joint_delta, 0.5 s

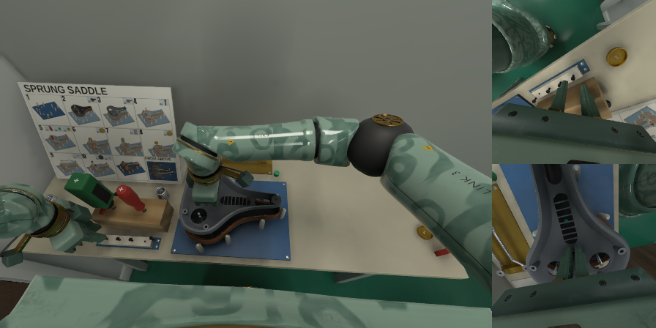R joints 74 -5 -96 86 -141 102 -30, 350 101 111, -1 -1 -100, -100 -1 1, 6. L joints 106 93 -147 126 72 -54 13, 257 396 59, 10 -10 -99, 70 71 0, 24. Torso joints 378. Base. Camera 123 5 614, 56 3 -83, 6 -100 0

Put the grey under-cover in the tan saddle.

R490500494491496489500494 B500500500
